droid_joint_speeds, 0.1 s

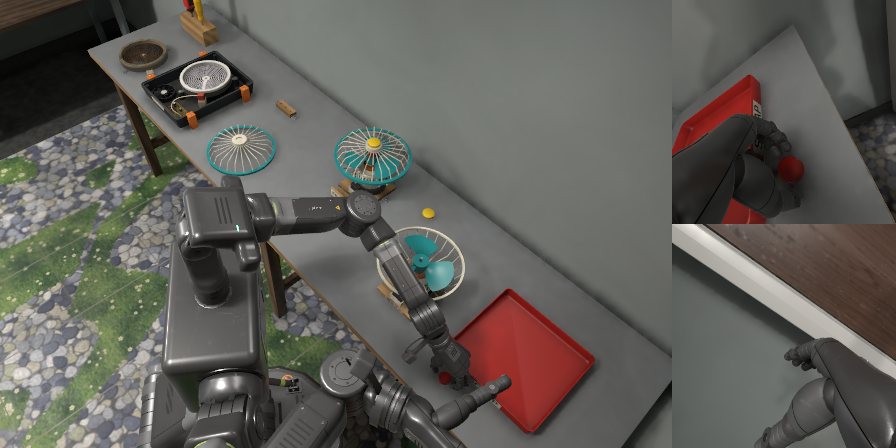R joints 13 132 27 131 -130 82 6, 400 -349 677, 99 3 12, 3 -100 2, 96, tips 15 -12 123, 21 106 124, 4 106 125, -13 107 122, -28 104 102. L joints 73 15 -99 78 55 -40 33, 514 -56 17, 0 0 -100, -70 71 0, 44, tips 15 -17 124, 24 -76 125, 6 -76 125, -10 -41 66, -21 -39 59. Torso joints 326. Base. Camera 155 -478 1298, 9 59 -80, 99 -13 1

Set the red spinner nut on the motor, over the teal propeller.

[0.00, 0.00, 0.00, 0.00, 0.00, 0.00, 0.00, 0.00, 0.000, 0.000, 0.000, 0.000, 0.000, 0.000, 0.000, 0.000, 0.000, 0.000, 0.000, 0.000, 0.000, 0.000, 0.000, 0.00, 0.00, 0.00, 0.00, 0.00, 0.00, 0.00, 0.60, -0.002, -0.050, 0.000, 0.000, 0.051, 0.000, 0.000, 0.043, 0.000, 0.000, 0.000, 0.000, 0.000, 0.000, 0.000, 0.000, 0.000, 0.000, 0.00]
